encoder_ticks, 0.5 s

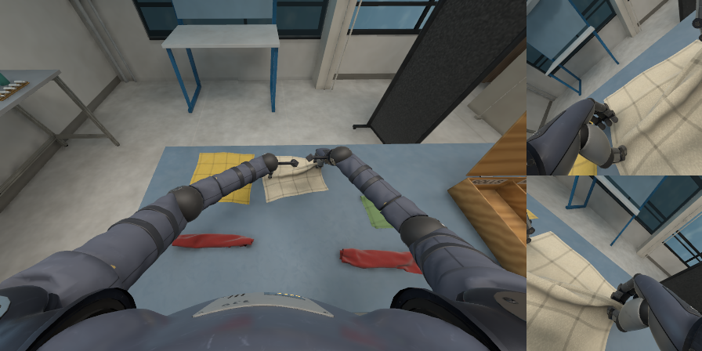R joints 36 32 -44 74 27 -50 30, 648 -256 62, 4 0 -100, 100 3 4, 0, tips 16 44 122, 21 58 125, 4 58 125, -13 53 122, -27 56 109. L joints 50 0 -72 52 14 -58 66, 635 -31 32, 1 0 -100, -100 -2 -1, 44, tips 15 -18 124, 21 -77 125, 4 -78 125, -13 -78 122, -28 -80 109. Torso joints 833. Base. Head 0 54. Camera 123 0 715, 58 0 -81, 0 -100 0
2455,2411,1552,2885,2355,1474,2391,0,16,44,122,21,58,125,4,58,125,-13,53,122,-27,56,109,2616,2043,1223,2637,2205,1393,2794,44,15,-18,124,21,-77,125,4,-78,125,-13,-78,122,-28,-80,109,833,0,0,2048,2048,2666

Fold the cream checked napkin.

2456,2409,1552,2881,2355,1475,2389,0,17,52,119,21,52,123,4,55,124,-13,53,122,-27,56,109,2618,2027,1180,2585,2209,1438,2827,46,15,-17,124,21,-77,125,4,-78,125,-13,-77,122,-28,-79,109,834,0,0,2048,2047,2666
